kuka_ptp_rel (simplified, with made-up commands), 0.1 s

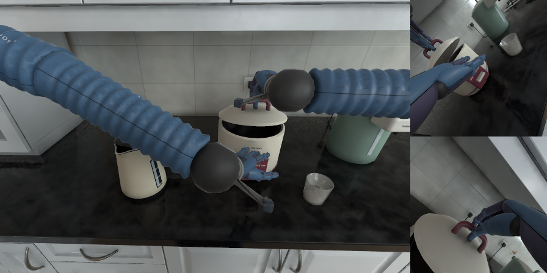R joints 115 50 -97 129 -151 79 -91, 716 -146 287, 62 0 -78, 78 -1 62, 8, tips 14 30 145, 23 53 143, 6 53 143, -10 57 138. L joints 122 23 -112 137 44 -65 102, 502 -96 113, 20 -12 -97, -84 49 -23, 51, tips 77 -101 99, 36 -165 106, 6 -170 120, -25 -164 110. Torso joints 297. Camera 127 0 514, 85 2 -52, 3 -100 0

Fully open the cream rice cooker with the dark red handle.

R: PTP_REL {A1 0.33, A2 -0.32, A3 0.24, A4 -1.26, A5 0.72, A6 -0.68, A7 -0.74}
R: GRIP(0.0)
R: SET_thumb({thumb_x 0.0, thumb_y -2.3, thumb_z -0.3})
R: SET_index({index_x -0.3, index_y 1.2, index_z 0.0})
L: PTP_REL {A1 -0.16, A2 3.97, A3 -0.64, A4 1.21, A5 -4.18, A6 2.36, A7 -0.77}
L: GRIP(53.7)
L: SET_middle({middle_x 0.0, middle_y -3.1, middle_z -3.0})
L: SET_ring({ring_x 0.2, ring_y -1.1, ring_z -0.9})
SET_torso({t1 1.1})
